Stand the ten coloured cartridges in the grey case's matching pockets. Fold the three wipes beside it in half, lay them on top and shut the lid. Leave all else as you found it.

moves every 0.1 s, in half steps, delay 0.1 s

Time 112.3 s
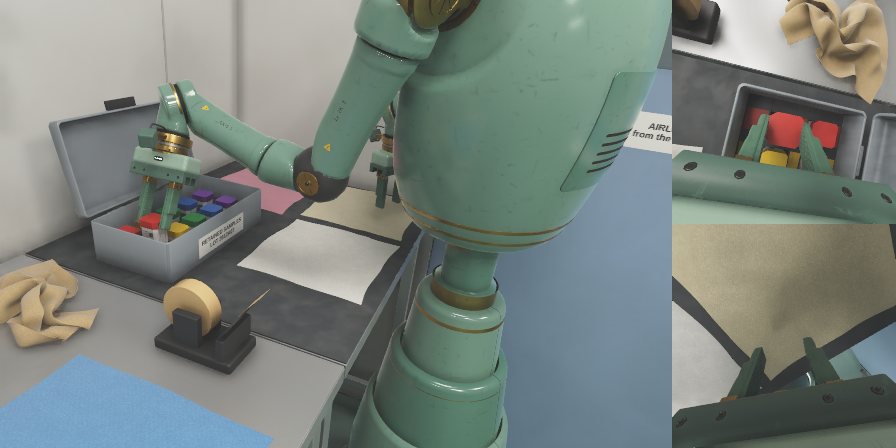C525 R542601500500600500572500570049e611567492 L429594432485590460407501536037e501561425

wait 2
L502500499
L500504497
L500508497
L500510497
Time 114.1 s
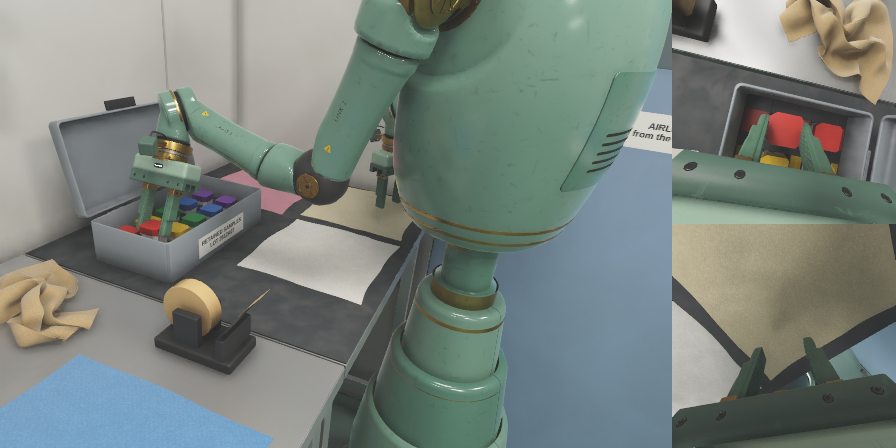C525 R542601500500600500572500570049e611567492 L429597431485590460407501536037e501561423

L500498503
hold
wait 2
L500504500
L500508500
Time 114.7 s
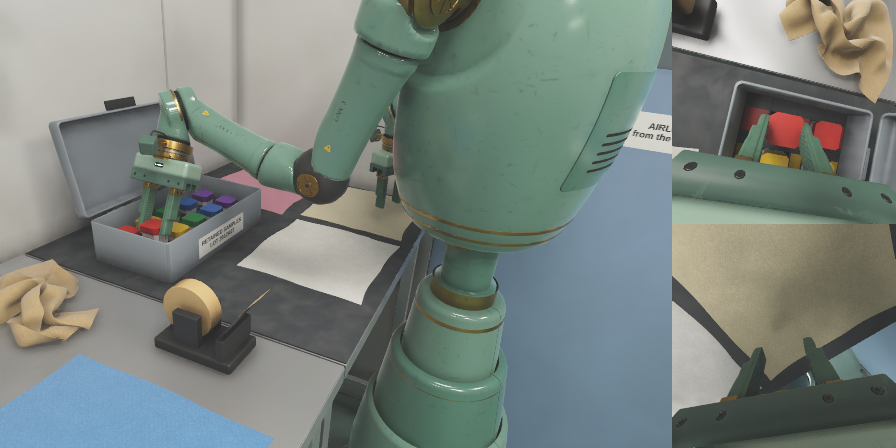C525 R542601500500600500572500570049e611567492 L429597432485591460407501536037e501561424

L502508499
L502510499
L501510502
L501510502
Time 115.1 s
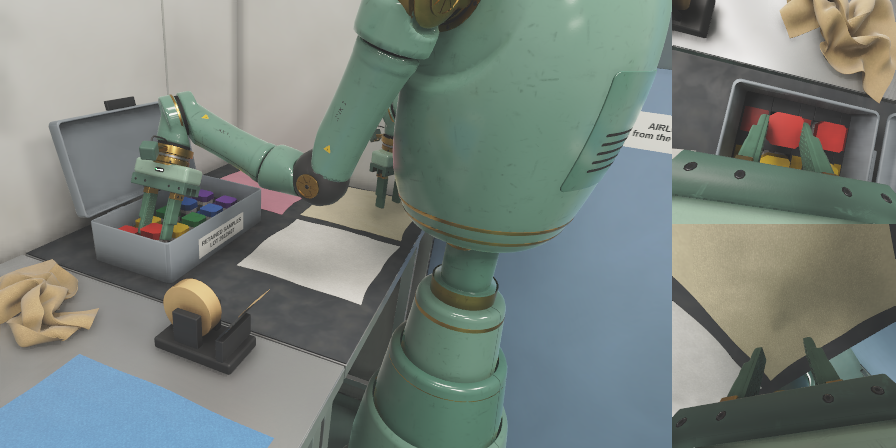C525 R542601500500600500572500570049e611567492 L429599432486590460407501536037e501561423

L500510500
L500510500
L500510500
L502510499
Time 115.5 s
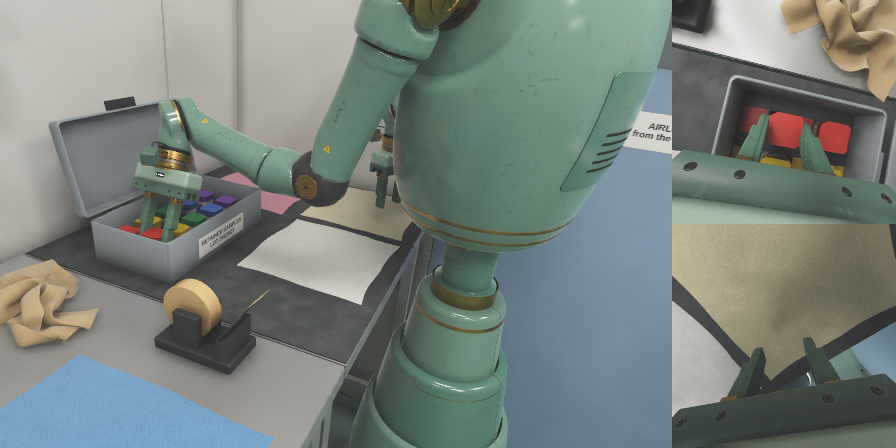C525 R542601500500600500572500570049e611567492 L429602432485591460407501536037e501562422

L502510499
L500508500
L500504500
hold
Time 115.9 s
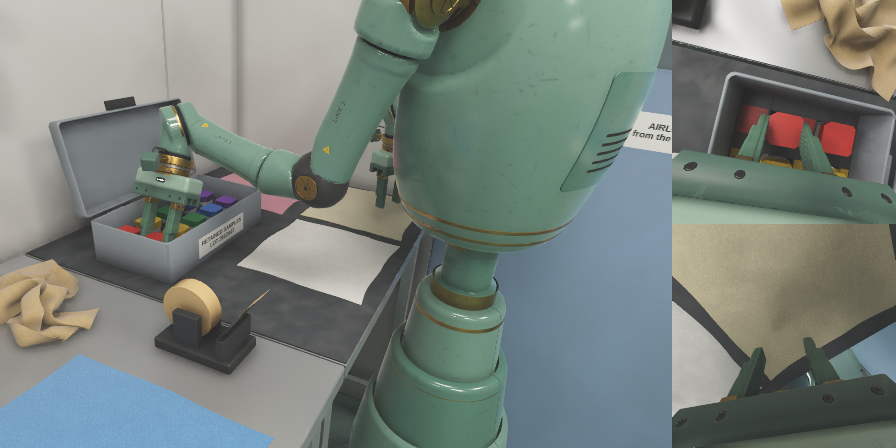C525 R542601500500600500572500570049e611567492 L429604432485591460407501536037e501562421

hold
L502500499500498500510
L500500500500498500507
hold
hold
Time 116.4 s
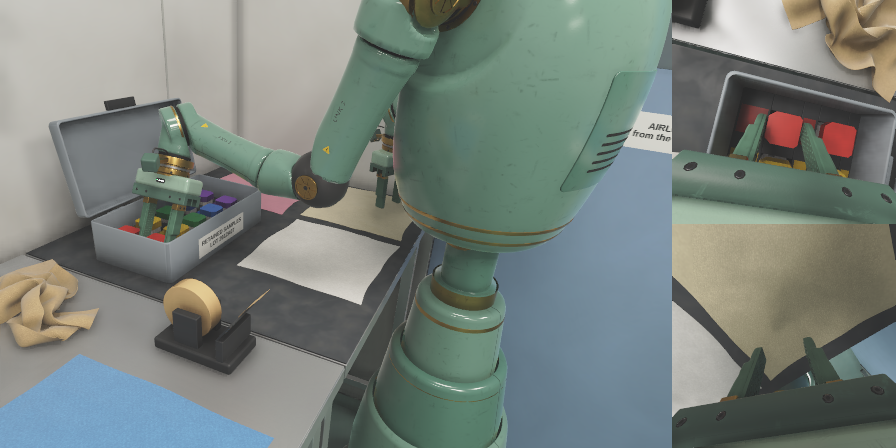C525 R542601500500600500572500570049e611567492 L429604432486591460406501535044e501562421

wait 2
L502482499
L502464499
L501448502e501496517
L501438502500502500500
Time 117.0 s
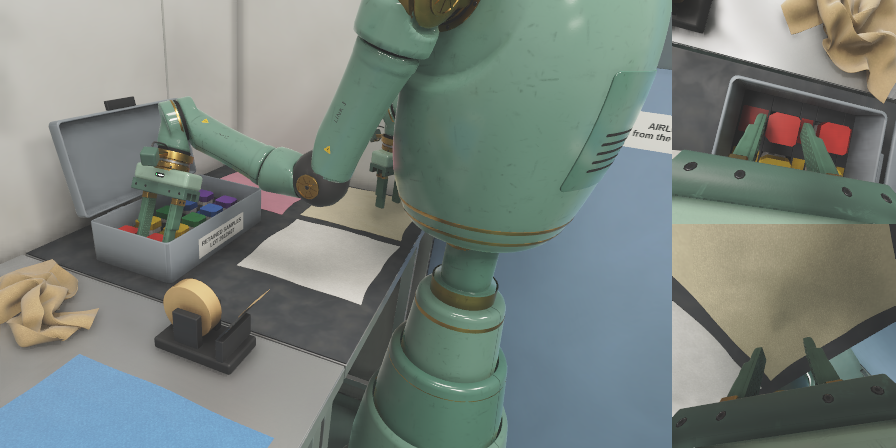C525 R542601500500600500572500570049e611567492 L429600432486591460406501535044e502561423

L502436506500506500500
L507442515502512496503
L509460521504530489500
L509482524506546485500
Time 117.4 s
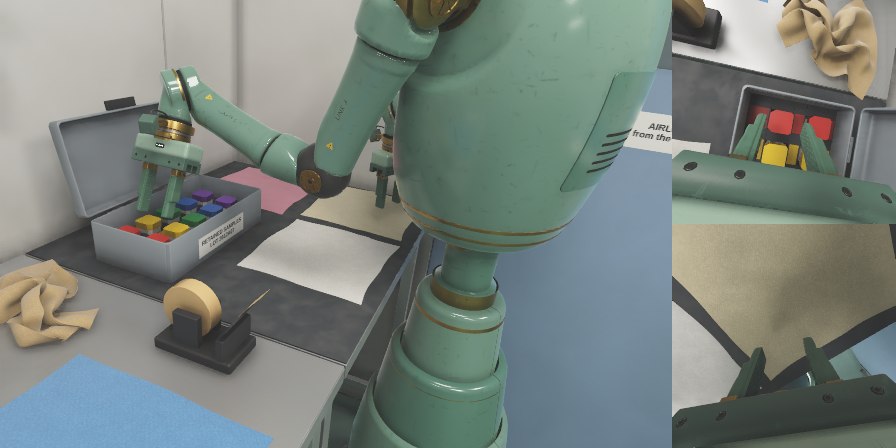C525 R542601500500600500572500570049e611567492 L430587433484591462408501540047e502560429

L510494525508552484500e503504488
L512498528509554485504
L515500532509554485500
L515500534509554483503
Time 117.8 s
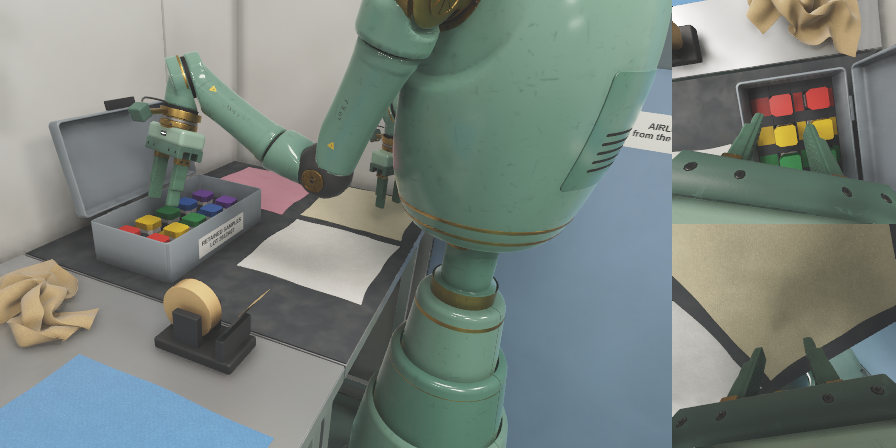C525 R542601500500600500572500570049e611567492 L432585439483595474430507571051e503560428

L515500534509554483500
L516500533510554484500e498500501
L518500532510554484500e497500502
L516500530508552484505e501494517
